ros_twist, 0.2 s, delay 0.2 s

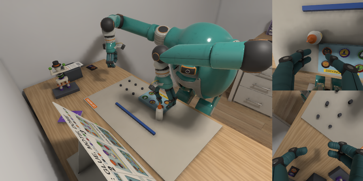R 424 -321 119, -1 0 -100, 76 65 -1, 47, tips 0 -33 129, 12 32 130, -12 32 130. L 429 91 68, 0 16 -99, -2 -99 -16, 37, tips 0 29 147, 12 -25 146, -12 -25 146. Base. Camera 880 443 557, -51 -63 -59, -75 66 -5

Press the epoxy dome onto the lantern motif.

right_twist: {linear: {x: 0.000, y: 0.000, z: 0.000}, angular: {x: 0.00, y: 0.00, z: 0.00}}
right_gripper: {position: 0.047}
right_thumb: {thumb_x: 0.000, thumb_y: 0.000, thumb_z: 0.000}
right_index: {index_x: 0.000, index_y: 0.000, index_z: 0.000}
right_middle: {middle_x: 0.000, middle_y: 0.000, middle_z: 0.000}
left_twist: {linear: {x: -0.002, y: 0.183, z: 0.093}, angular: {x: -0.15, y: -0.05, z: 0.20}}
left_gripper: {position: 0.035}
left_thumb: {thumb_x: 0.000, thumb_y: -0.005, thumb_z: 0.000}
left_index: {index_x: 0.000, index_y: 0.000, index_z: 0.000}
left_middle: {middle_x: 0.000, middle_y: 0.000, middle_z: 0.000}
cmd_vel: {linear: {x: 0.000, y: 0.000}, angular: {z: 0.00}}
